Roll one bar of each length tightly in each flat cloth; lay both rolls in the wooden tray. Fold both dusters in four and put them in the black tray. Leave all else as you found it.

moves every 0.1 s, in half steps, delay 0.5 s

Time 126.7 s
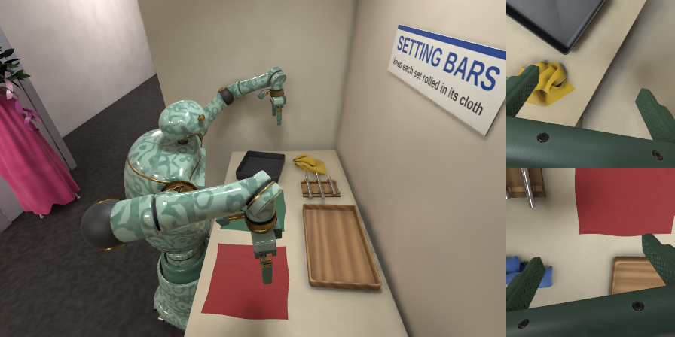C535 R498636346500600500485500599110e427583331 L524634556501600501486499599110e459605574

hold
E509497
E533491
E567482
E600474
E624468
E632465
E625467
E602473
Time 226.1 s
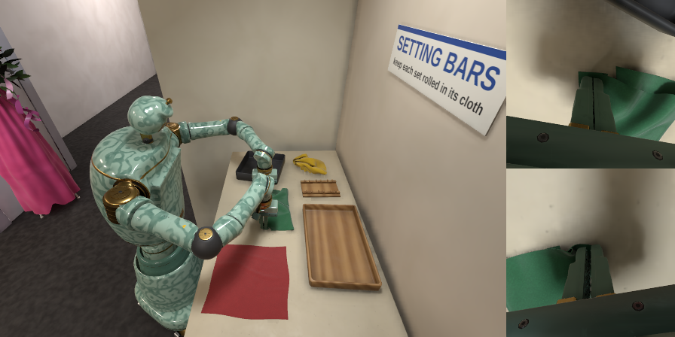C535 R500693426500600500400500508004e459642366 L504693477500600500600500492000e470633540

hold
R500506498
L500504500
hold
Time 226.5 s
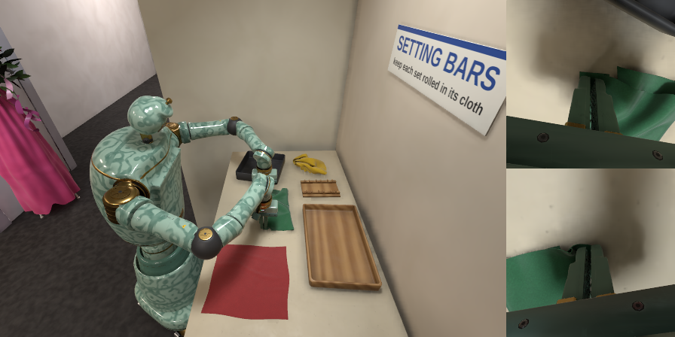C535 R500693426500600500400500508000e458642366 L504693477500600500600500492000e470633540

R500504500
hold
hold
hold
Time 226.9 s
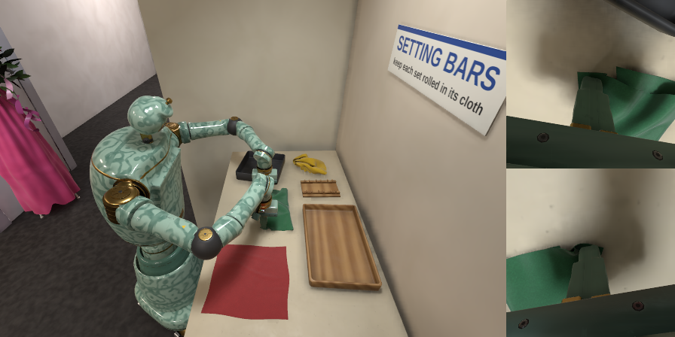C535 R500693426500600500400500508000e458642366 L504693477500600500600500492000e470633540

R500496498 L498496502
R500486498 L498488502
R500480498 L500480502
R498478500500498500510 L498478502500498500510
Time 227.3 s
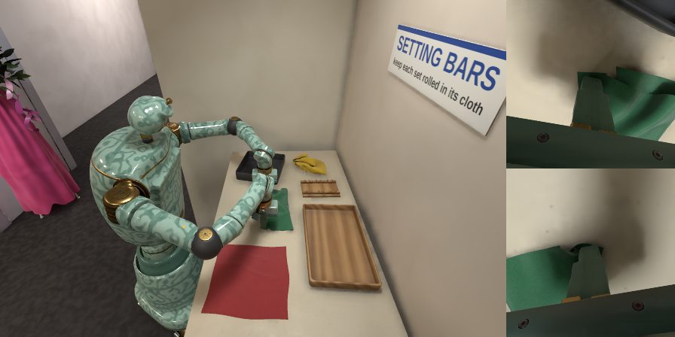C535 R500693426500600500400500508000e458642366 L504693477500600500600500492000e470633540

R500484500498498500509 L500486502500498500509
R502494500498500500508 L502494500500500500505
R502498498 L502498500
R502498498500500500509 L502498500500500500514
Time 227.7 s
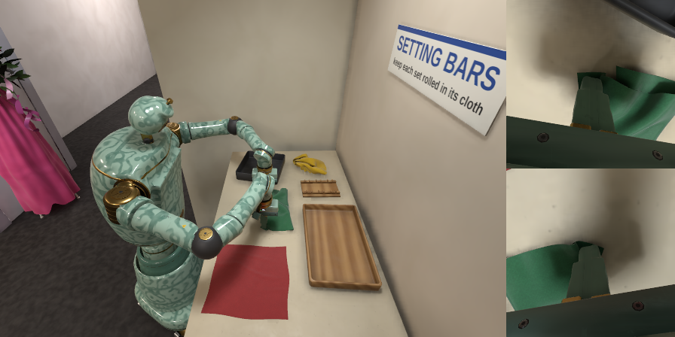C535 R500691426500600500400500508000e459640366 L504691477500600500600500492000e470632541

R502498498
R504498500500500500503 L502498502500500500517
R502502500 L502502502
R502504500 L500504502
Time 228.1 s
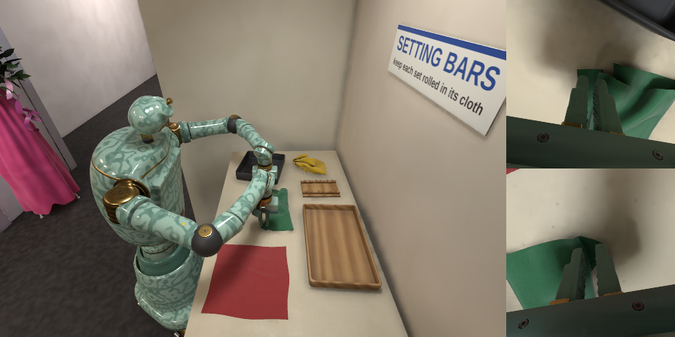C535 R500689426500600499400500508015e459639366 L505689478500600500600500493008e470631541

R500508500 L498508500
R500510500 L498510500
R498512500 L498512500
R498512500 L500512500
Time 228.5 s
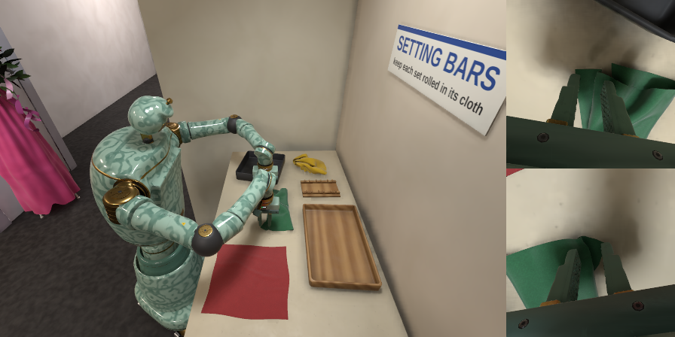C535 R501689426500600499400500508025e459639367 L505689478500600500600500493025e470631541

L500508500
hold
hold
R500500500
